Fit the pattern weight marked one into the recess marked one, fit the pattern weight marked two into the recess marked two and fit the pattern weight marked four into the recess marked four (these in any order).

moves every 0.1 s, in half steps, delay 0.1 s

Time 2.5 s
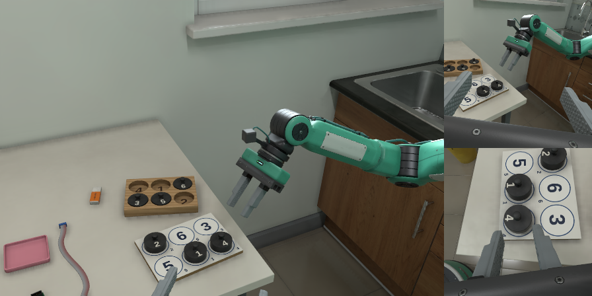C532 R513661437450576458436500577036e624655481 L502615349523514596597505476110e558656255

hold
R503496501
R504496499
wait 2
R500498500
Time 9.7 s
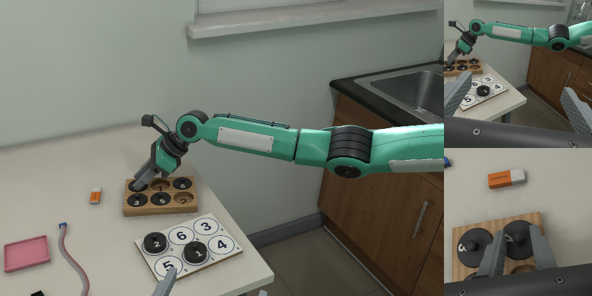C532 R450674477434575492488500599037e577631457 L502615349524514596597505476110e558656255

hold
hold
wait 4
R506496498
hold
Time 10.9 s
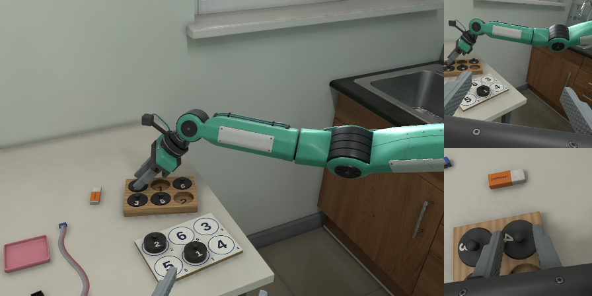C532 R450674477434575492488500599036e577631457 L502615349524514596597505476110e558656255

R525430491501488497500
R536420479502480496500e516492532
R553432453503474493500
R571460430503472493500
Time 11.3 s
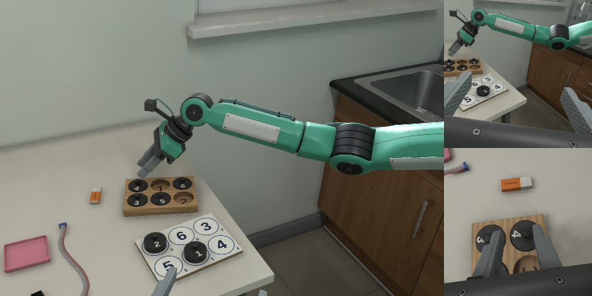C532 R454661474436576488481499598036e581631462 L502615349524514596597505476110e558656255

R578484415503470493500
R578500411503470493500
R577508409502470492500
R577510409502470492500e532530508
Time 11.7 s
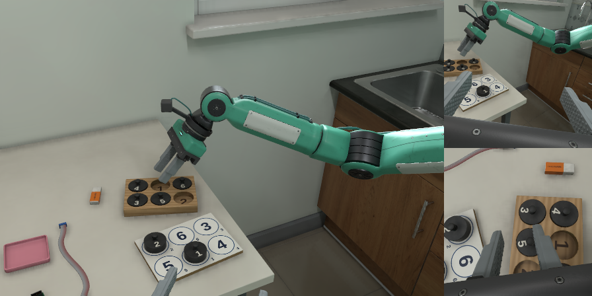C532 R470656458443579478461498592036e590640467 L502615349524514596597505476110e558656255

R577510409503472491500e529526507
R579508408503472491500e525526502
R575508413502472492500e522524500
R567508423501474494500
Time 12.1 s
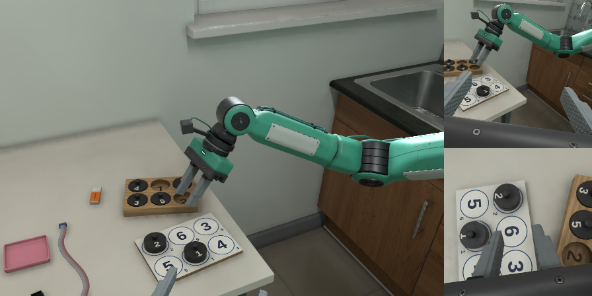C532 R486659439453583470443498582036e597647469 L502615349524514596597505475110e558656255

R551506443501480494500
R534502461499486496500
R517502479
hold
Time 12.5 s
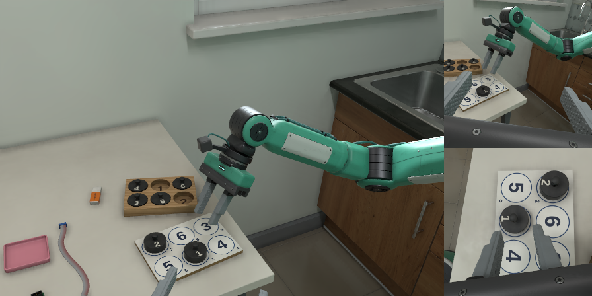C532 R496660427461585464432500573036e600650469 L502615349524514596597505476110e558656255

R502498499
hold
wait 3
R500498500
hold
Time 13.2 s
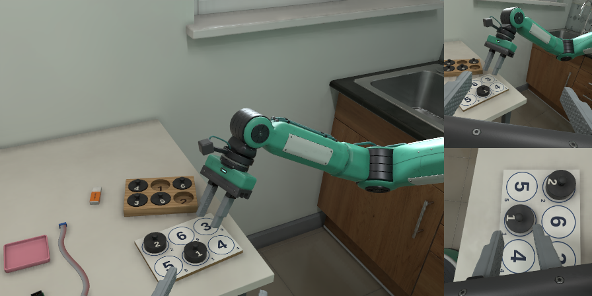C532 R497660426462585464431500573036e600651469 L502615349524514596597505476110e558656255

hold
hold
R498510497
R492522491
R484538482
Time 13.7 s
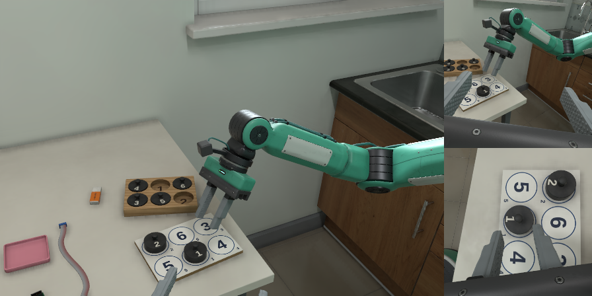C532 R496662426462585463431500573036e600651468 L502615349524514596597505476110e558656255

R480546480
R481546482
R486536485
R491524489
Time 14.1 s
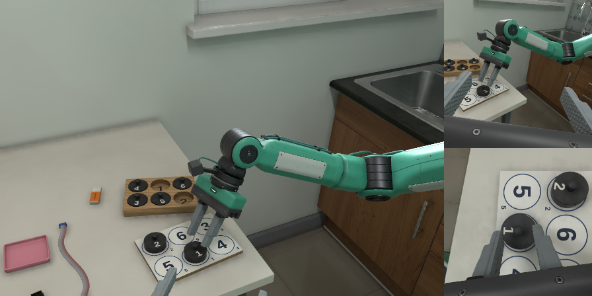C532 R492671422462585463431501573036e599654464 L502615349524514596597505476110e558656255

R495516492
hold
hold
hold
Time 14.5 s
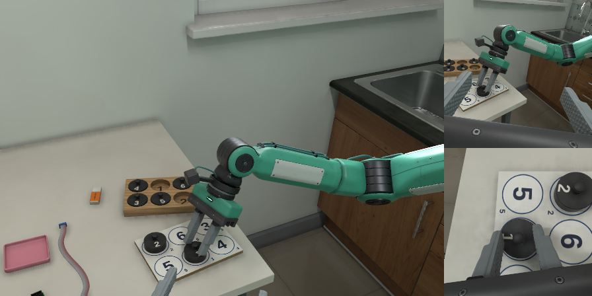C532 R491674420462585464431500573036e598655462 L502615349524514596597505476110e558656255

R503498501500500500464
hold
hold
hold
hold
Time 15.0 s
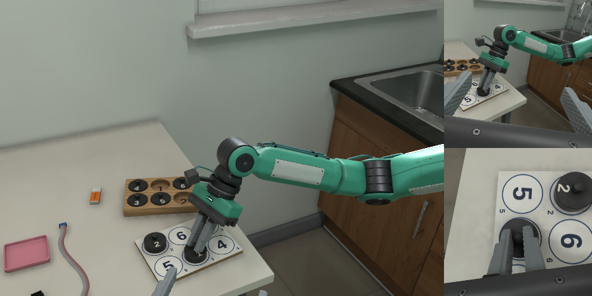C532 R491674420462585464431500573013e598655462 L502615349524514596597505476110e558656255

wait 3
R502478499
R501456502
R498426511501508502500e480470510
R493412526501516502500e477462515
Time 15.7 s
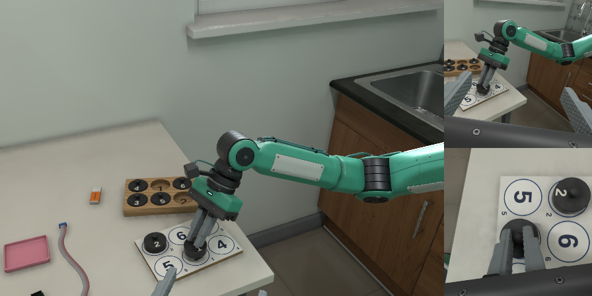C532 R491671420462585464431500573013e597653462 L502615349524514596597505476110e558656255

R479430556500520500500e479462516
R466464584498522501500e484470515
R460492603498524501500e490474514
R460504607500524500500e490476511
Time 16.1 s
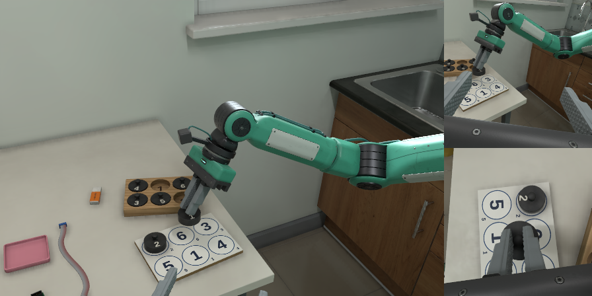C532 R485658434457585470444500583013e594646466 L502615349524514596597505476110e558656255

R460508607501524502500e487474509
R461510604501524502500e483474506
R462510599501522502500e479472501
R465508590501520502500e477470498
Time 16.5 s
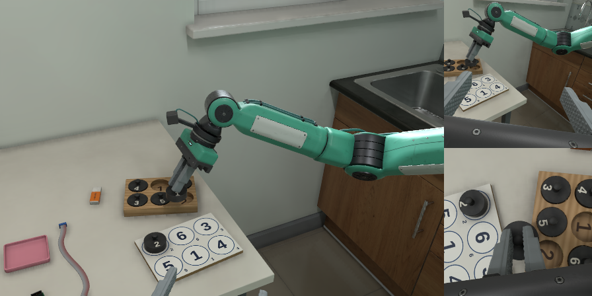C532 R476660456452585478459501591013e592641469 L502615349523514596597505476110e558656255

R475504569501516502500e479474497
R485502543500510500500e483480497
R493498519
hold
